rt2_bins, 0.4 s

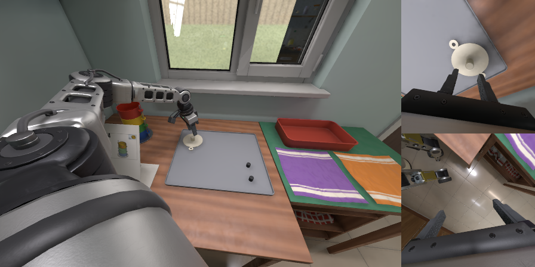R 330 -240 1074, 0 0 -100, 100 0 0, 110. L 456 477 883, 19 -5 -98, 23 97 0, 45. Base. Head 45 40. Camera 100 60 1322, 54 54 -64, 71 -71 0

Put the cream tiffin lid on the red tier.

0 128 128 128 128 128 128 0 128 128 126 128 128 128 152 128 128 128 128 128
